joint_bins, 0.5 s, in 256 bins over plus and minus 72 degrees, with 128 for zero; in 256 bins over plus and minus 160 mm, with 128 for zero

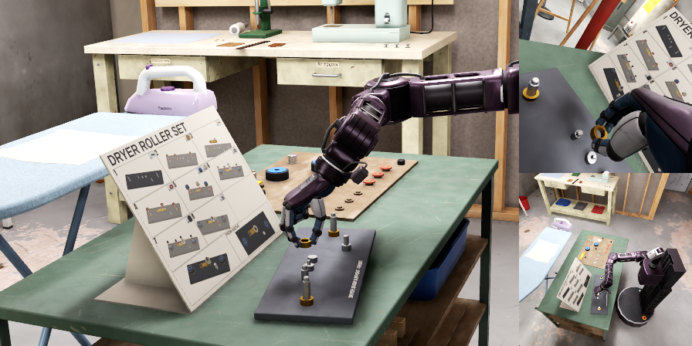R joints 86 4 -92 90 50 -78 77, 513 141 85, 0 -1 -100, 97 24 0, 14, tips 11 25 104, 20 51 105, 5 50 105, -8 35 48, -18 34 44. Torso joints 537. Base. Camera 302 1554 609, 19 -94 -27, -98 -19 -5

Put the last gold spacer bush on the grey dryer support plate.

126 125 128 123 127 130 126 2 128 128 128 128 128 128 128 128 128 128 128 128 128 128 128 128 128 128 128
